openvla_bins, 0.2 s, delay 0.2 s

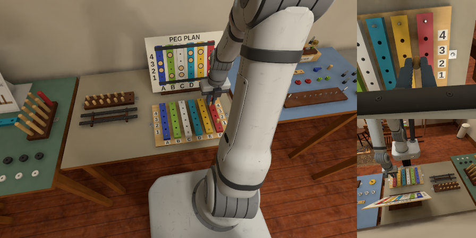R 143 -78 773, -1 55 84, 99 -13 10, 13. Base. Camera 675, 0 -55 -83

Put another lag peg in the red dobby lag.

129 129 129 128 128 128 0 128 128 128
